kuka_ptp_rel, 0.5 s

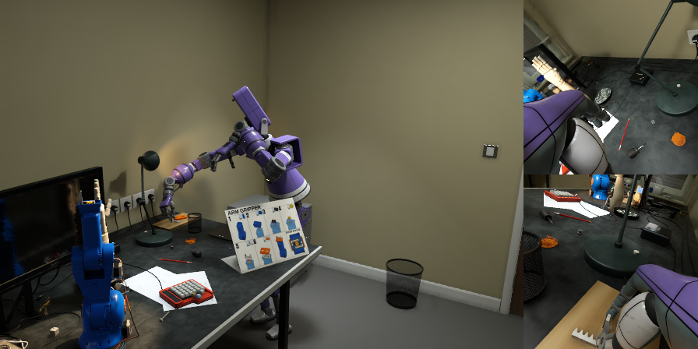R joints 82 46 -78 59 119 -47 -41, 564 -243 50, -20 27 -94, 80 60 0, 10, tips 15 29 125, 15 65 126, 6 43 74, -10 40 66. L joints 105 49 -42 131 72 -114 65, 430 172 423, 0 0 -100, -100 0 0, 96, tips 15 12 123, 21 -106 124, 4 -106 125, -13 -107 122. Torso joints 440. Base. Camera 1414 2108 908, -52 -82 -23, -85 53 1

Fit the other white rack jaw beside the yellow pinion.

R: PTP_REL {A1 -0.06, A2 -0.03, A3 0.00, A4 -0.01, A5 -0.01, A6 0.06, A7 -0.02}
R: GRIP(0.0)
R: SET_thumb({thumb_x 0.2, thumb_y 7.6, thumb_z 0.0})
R: SET_index({index_x 1.5, index_y -8.4, index_z 0.1})
